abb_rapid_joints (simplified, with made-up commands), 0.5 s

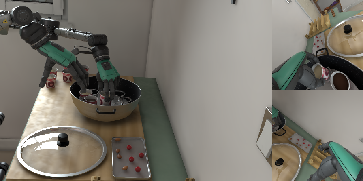R joints 14 103 17 111 96 -73 25, 465 -384 322, 0 0 -100, 100 0 0, 96, tips 15 -12 123, 21 106 124, 4 106 125, -13 107 122, -28 104 102. L joints 88 18 -76 71 84 -61 -16, 597 -52 133, 5 3 -100, -42 91 0, 45, tips 16 -15 125, 24 -74 125, 7 -76 126, -10 -41 61, -22 -40 55. Torso joints 238. Base. Camera 557 -1307 744, 12 90 -42, 99 -9 9
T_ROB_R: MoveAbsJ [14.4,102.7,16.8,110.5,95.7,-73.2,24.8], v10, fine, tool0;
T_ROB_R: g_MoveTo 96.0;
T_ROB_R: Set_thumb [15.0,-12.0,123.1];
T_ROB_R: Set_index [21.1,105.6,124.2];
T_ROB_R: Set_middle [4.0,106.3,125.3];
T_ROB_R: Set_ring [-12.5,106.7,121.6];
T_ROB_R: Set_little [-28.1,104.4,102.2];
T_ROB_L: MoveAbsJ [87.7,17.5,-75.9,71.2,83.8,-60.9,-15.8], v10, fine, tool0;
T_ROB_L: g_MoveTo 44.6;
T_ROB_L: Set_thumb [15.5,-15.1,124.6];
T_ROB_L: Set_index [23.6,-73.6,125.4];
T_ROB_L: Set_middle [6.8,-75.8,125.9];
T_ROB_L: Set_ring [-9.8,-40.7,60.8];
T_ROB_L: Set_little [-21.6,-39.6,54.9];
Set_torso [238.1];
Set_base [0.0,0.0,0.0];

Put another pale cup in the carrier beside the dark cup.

T_ROB_R: MoveAbsJ [14.4,102.7,16.8,110.6,95.7,-73.2,24.8], v10, fine, tool0;
T_ROB_R: Set_thumb [14.9,-12.0,123.1];
T_ROB_L: MoveAbsJ [84.5,18.0,-77.4,72.3,80.3,-57.2,-15.5], v80, fine, tool0;
T_ROB_L: g_MoveTo 46.7;
T_ROB_L: Set_thumb [15.5,-13.9,124.7];
T_ROB_L: Set_index [23.6,-74.2,125.2];
T_ROB_L: Set_middle [6.8,-77.3,125.9];
T_ROB_L: Set_ring [-10.0,-40.2,61.6];
T_ROB_L: Set_little [-21.4,-39.6,54.8];
